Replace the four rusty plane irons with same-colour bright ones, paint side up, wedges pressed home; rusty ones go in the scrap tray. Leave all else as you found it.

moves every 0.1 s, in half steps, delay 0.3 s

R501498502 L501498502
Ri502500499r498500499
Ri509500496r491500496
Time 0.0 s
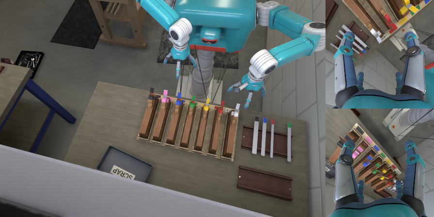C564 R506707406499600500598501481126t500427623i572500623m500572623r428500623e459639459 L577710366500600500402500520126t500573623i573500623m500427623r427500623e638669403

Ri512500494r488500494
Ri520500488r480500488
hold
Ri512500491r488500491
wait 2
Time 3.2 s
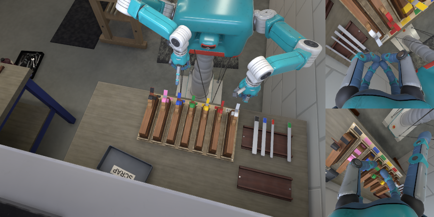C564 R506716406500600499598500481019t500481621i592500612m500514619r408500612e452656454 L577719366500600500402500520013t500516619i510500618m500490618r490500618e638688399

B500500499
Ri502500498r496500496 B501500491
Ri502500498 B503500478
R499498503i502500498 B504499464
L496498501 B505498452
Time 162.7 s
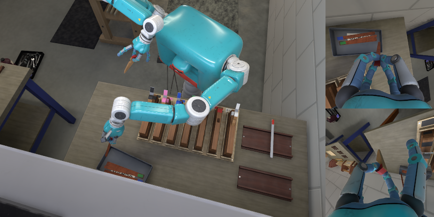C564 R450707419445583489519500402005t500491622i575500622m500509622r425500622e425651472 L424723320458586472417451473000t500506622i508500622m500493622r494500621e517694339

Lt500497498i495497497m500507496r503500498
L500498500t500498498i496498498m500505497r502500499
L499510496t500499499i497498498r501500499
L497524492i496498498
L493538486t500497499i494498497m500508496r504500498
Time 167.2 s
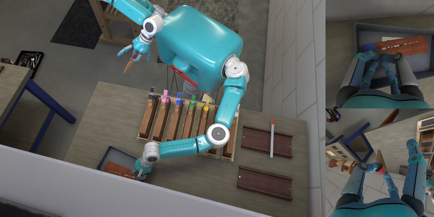C564 R450707419445583489519500402005t500491622i575500622m500509622r425500622e425651472 L449774292458586472418451471012t500513622i514500622m500487622r487500621e542722320

L509454507
L514438510t500501500i501500500r499500500
L517424511
L517416513
L518408515
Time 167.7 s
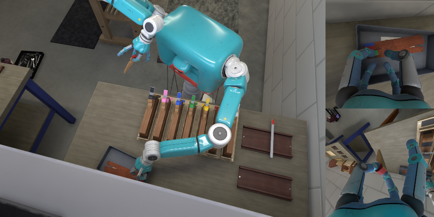C564 R450707419445583489519500402005t500491622i575500622m500509622r425500622e425651472 L450769292458587472418451471032t500522623i522500623m500477623r478500623e544719319

L520400514
L520398514
L518400515
L518406515
L517420511
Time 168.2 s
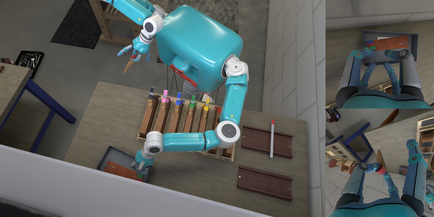C564 R450707419445583489519500402005t500491622i575500622m500509622r425500622e425651472 L455744296458586472418451471033t500523623i523500623m500477623r477500623e550705317

L512440508
L507462506
L503482503
L503492501
hold
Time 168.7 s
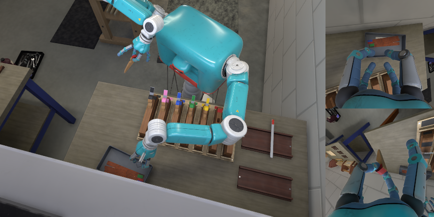C564 R450707419445583489519500402005t500491622i575500622m500509622r425500622e425651472 L459725298458586472418451471033t500523623i523500623m500477623r477500623e551697318

hold
hold
B499500502
B495500508
B490500519
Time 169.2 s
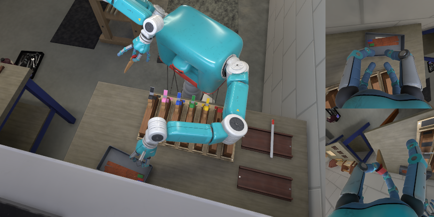C564 R450707419445583489519500402005t500491622i575500622m500509622r425500622e425651472 L459723299458587472418451471033t500523623i523500623m500477623r477500623e551696318

B484500532
R505496502t500529477m500459450 L507494502 B479500543
L505496502500500500500 B474501552
L503498501 B469502562
L503498501 B465503573
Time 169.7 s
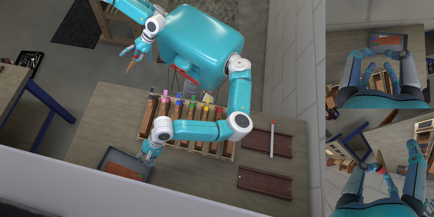C564 R453707419446583487523500403005t500491622i575500622m500509622r425500622e427651471 L468723299460587470419451467033t500523623i523500623m500477623r477500623e559696323

R503496501 B462503586
Rt500531474m500461453 L504496500 B459504598
R502498499500498500500 B457504605
L502498499 B456505609
L501496502 B456507608
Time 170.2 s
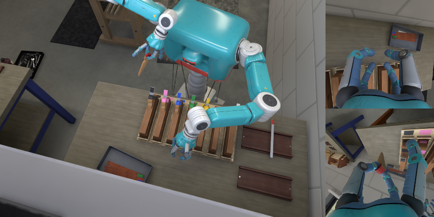C564 R469707420449583478539500408005t500490623i575500622m500508621r425500622e434651466 L504723305466587464426451454033t500523623i523500623m500477623r477500623e590696344

B455509608
B456511605
B458513601
Rt500531473m500461455 B461515595
B465517589
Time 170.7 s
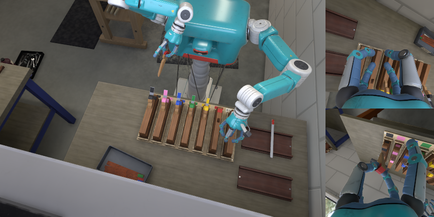C564 R492707422457583464564500424005t500490623i575500622m500508621r425500622e444651457 L558723322477587456442451435033t500523623i523500623m500477623r477500623e629696383

B470519583
B476520574
L497500499 B482522564
B488523555
L497498499 B495524543
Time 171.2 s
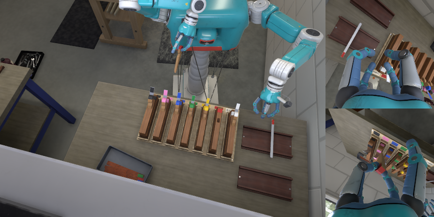C564 R510707431468583454581500442005t500490623i575500622m500508621r425500622e457651452 L600722350489586451460451422033t500523623i523500623m500477623r477500623e654696429

hold
R500498500 L501498497
R497498499500502500500
L494496502
hold
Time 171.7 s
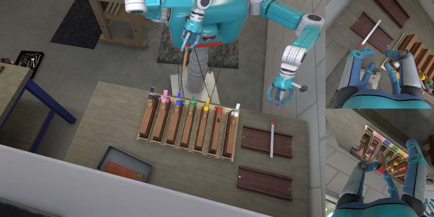C564 R518707432473583451587499451005t500490623i575500622m500508621r425500622e462651447 L615722361494587450469451419033t500523623i523500623m500477623r477500623e660696443

L501496502
Rt500532472m500461456
hold
hold
hold
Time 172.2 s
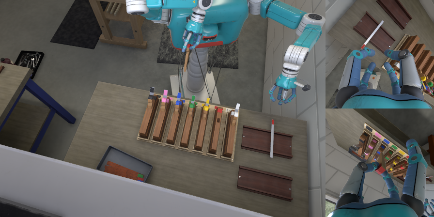C564 R518707431473583451587500451005t500490623i575500622m500508621r425500622e462651446 L616723361495587450470451418033t500523623i523500623m500477623r477500623e660696444

L503506503497502499500 B500500500
L507516506494506496500
L520532514489510493500
L519554510486518490500
R499500496m500461457 L523570504483522489500
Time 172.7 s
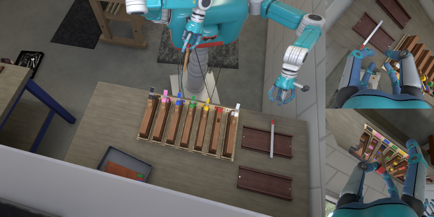C564 R518707431473583451587500451005t500490623i575500622m500508621r425500622e462651447 L616724361494586450468451419033t500523623i523500623m500477623r477500623e661696444

L526572512481524488500
L528570519480524486500
R501496504 L532576516480524486500
L530578512480524486500
L531578514480524486500
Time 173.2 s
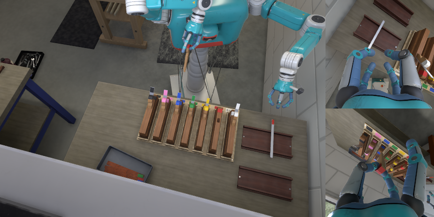C564 R518707431473583451587500451005t500490623i575500622m500508621r425500622e462651447 L621738363493579439452444432033t500523623i523500623m500477623r477500623e671705451

L530574517478524487500
L529572515478524487500
Rt500532471m500461458 L526568514483522487500
L523558511486520490500
L516540509489514493500
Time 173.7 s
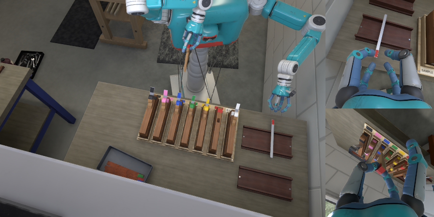C564 R518707431473583451587500451005t500490623i575500622m500508621r425500622e462651446 L630761366486566426430441460033t500523623i523500623m500477623r477500623e683718464

L508520505492506496500e506506511
L505508502497504497500e501502502
L502502499e501502502
L501502502500500500500e501504502
L501498502e500502500
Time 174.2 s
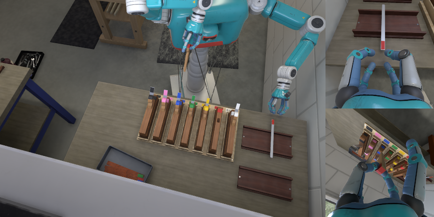C564 R518707431473583451587500451005t500490623i575500622m500508621r425500622e462651446 L635773368481559421422442476033t500523623i523500623m500477623r477500623e685723468

hold
hold
hold
Rm500461459
L497500497
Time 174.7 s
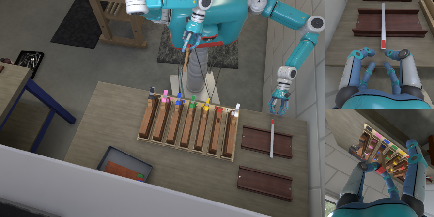C564 R518707431473583451587500451005t500490623i575500622m500508621r425500622e462651446 L635774368480559422421443477033t500523623i523500623m500477623r477500623e685723468

L490502489
L484504478498502501500
L479506472
L481504466500502500500
L484500463
L489498464
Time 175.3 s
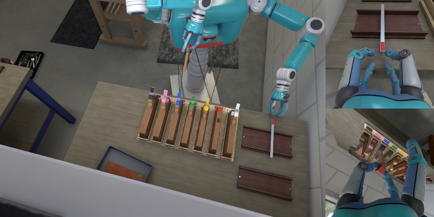C564 R518707431473583451587500451005t500490623i575500622m500508621r425500622e462651446 L633774365480559421421442477033t500523623i523500623m500477623r477500623e683725466

L492498471
L496496482
L498496494
L500496500
hold
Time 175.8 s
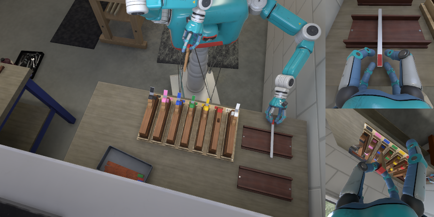C564 R518707431473583451587500451005t500490623i575500622m500508621r425500622e462651446 L629776356479559422421442478033t500523623i523500623m500477623r477500623e677726458

Rt500532470m500462460
hold
L501498502
hold
L503498501
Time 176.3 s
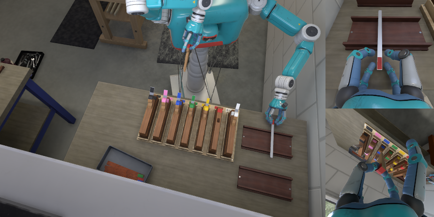C564 R518707431473583451587500451005t500490623i575500622m500508621r425500622e462651446 L629775355479559422421442478033t500523623i523500623m500477623r477500623e677726457

hold
hold
hold
L501502504496500500500t500492500i491500500m500508500r508500500
L502504506492500501500t500489500i488500500m500512500r512500500
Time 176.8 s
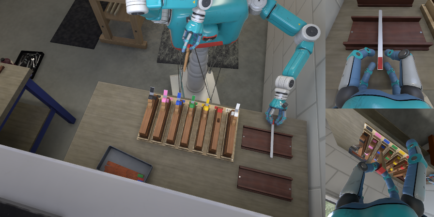C564 R518707431473583451587500451005t500491622i575500622m500509621r425500622e462651446 L629776355479559422421443478033t500523623i523500623m500477623r477500623e677726458

L500506504489500504500t500489500i487500500m500512500r512500500
L499502503487500505500t500497498i493500497m500506497r506500497
L499502503488500502500t500486492i478500487m500521487r522500487
L501498502490500502500t500475483i466500471m500534472r535500471
L499494503492500503500t500470476i462500460m500538461r539500460
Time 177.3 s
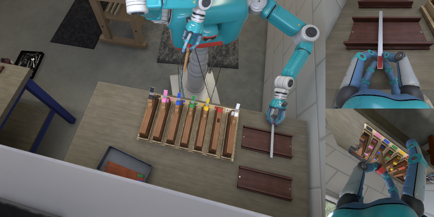C564 R518707431473583451587500451005t500491622i575500622m500509621r425500622e462651446 L630777355479554419422441481015t500514623i514500624m500485624r486500624e678730459

L499488503494500502500t500471475i464500462m500535465
L500478500t500474478i467500464r538500458e504484499
L499466498t500475479i467500465m500531467r537500460
L498458494i467500466m500531468r536500461
L497454492
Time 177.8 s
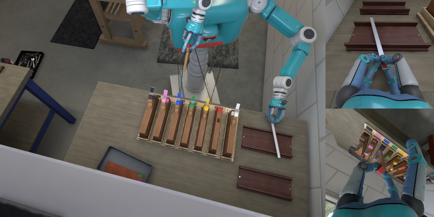C564 R518707431473583451587500451005t500491622i575500622m500509621r425500622e462651446 L629776356477546414423437486000t500507620i504500618m500496618r492500621e678736462

Rt500532470m500462461 L497454491i468500467m500531469r535500463
L496456489t500477480
L497462492i468500468m500530470r534500464
L499462496t500477481m500530471r534500466
L493448498i468500469
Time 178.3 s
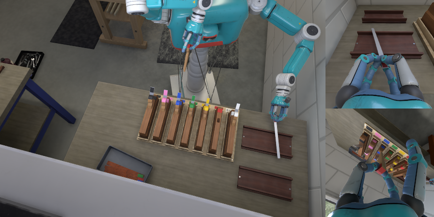C564 R518707431473583451587500451005t500491622i575500622m500509621r425500622e462651446 L629766354477546414423437486000t500506619i505500619m500496618r493500621e679728460

L485430499502500499500
L462424512504500499500t500478481i469500469r533500466e497454491
L439428525506500498500i469500470m500529472r533500467e490458484
L427434533506500498500e484464480
L421438535508500499500
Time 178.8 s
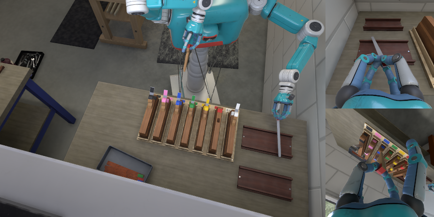C564 R518707431473583451587500451005t500491622i575500622m500509621r425500622e462651446 L627754352478547415423438486000t500506619i505500619m500496618r493500621e679720458

L421438535508500499500
L421438535508500499500t500478482i470500471m500529473r532500468
L423438535506500498500
L421438535506500498500
L421438535508500499500
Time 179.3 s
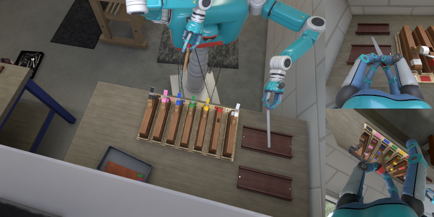C564 R518707431473583451587500451005t500491622i575500622m500509621r425500622e462651446 L608737360478553418422440482000t500506619i505500619m500496618r493500621e674710453

L421438535508500499500e448452468
Rt500532469m500462462 L421438535508498497500
L421436535508498497500
L421436535508500499500m500528473r532500469
Rt500531471m500460460 L424438537506500500500
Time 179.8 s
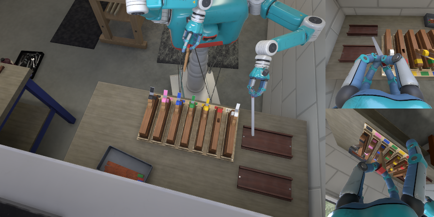C564 R518707431473583451587500451005t500491622i575500622m500509621r425500622e462651446 L588721370479559422421443477000t500506620i505500619m500496618r493500621e663700444

Rt500529473m500458456 L430444534506500498500
Rt500527477m500457453 L438450529506500498500
Rt500524479m500455450 L454462521504500499500
L473476514502500499500
L488488507
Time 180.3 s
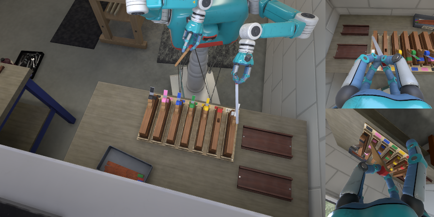C564 R518707431473583451587500451004t500496618i575500622m500513625r425500622e462651446 L566704380482565427420447472000t500506620i505500619m500496618r493500621e642685438

hold
hold
Rt500524480
L501500502
Rm500456449 L501504504501500504500
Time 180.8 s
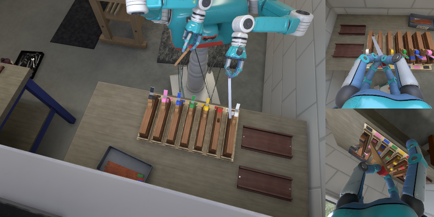C564 R518707431473583451587500451004t500496619i575500622m500513625r425500622e462651446 L560700382482567428420447471000t500506620i505500619m500496618r493500621e638683437

Rt500524480m500455447 L505512507505500507500i470500472m500528474r532500470
L508524510509500514500
L509534512511498519500
L511542513515498522500
Rt500523481 L512544515515498524500
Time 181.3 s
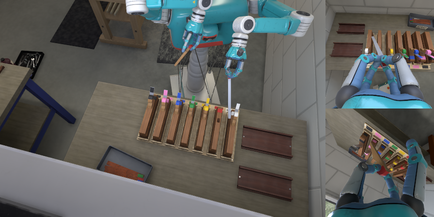C564 R518707431473583451587499451004t500495619i575500622m500513625r425500622e462651446 L561702382480567429421446471000t500506620i505500619m500496618r493500621e639685437

L512544515515500524500
Rt500523482m500456446 L510540516513500523500
L509530512510500516500
L505516507505500509500
L501510502504500505500
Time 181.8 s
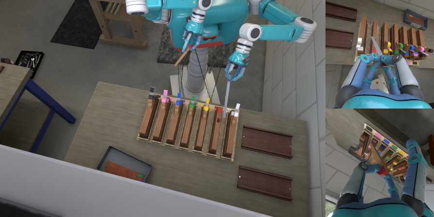C564 R518707431473583451587500451004t500495619i575500622m500513625r425500622e462651446 L563714386467571438434436462000t500506620i505500619m500496618r493500621e648695437

Rt500526479 L499508496
Rt500527477m500458449 L498504494r531499471
Rt500529475m500459451 L497502497
L498500501
Rm500460453
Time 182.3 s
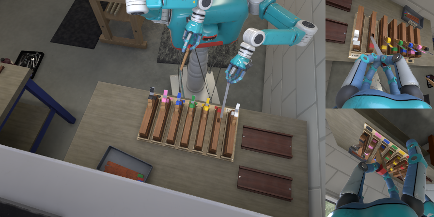C564 R518707431473583451587500451005t500491622i575500622m500510622r425500622e462651446 L564719387461571442440433458000t500506620i505500619m500496618r493500621e652701438

hold
hold
L501496502498500501500
L500494504499502503500
L500494504499504503500
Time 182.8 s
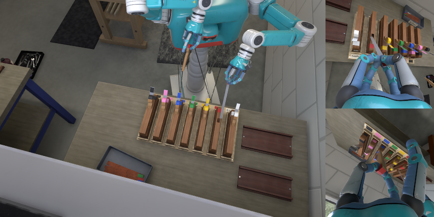C564 R518707431473583451587500451005t500491622i575500622m500509622r425500622e462651446 L564720386461572442439433458000t500506620i505500619m500496618r493500621e652701438

L500494504499504503500
hold
L499498503
hold
L498500501
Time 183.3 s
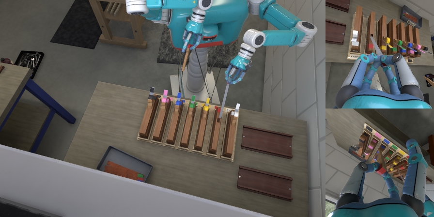C564 R518707431473583451587500451005t500491622i575500622m500509622r425500622e462651446 L564720387458570442440431459000t500506620i505500619m500496618r493500621e653702438

hold
hold
L501496502
hold
hold
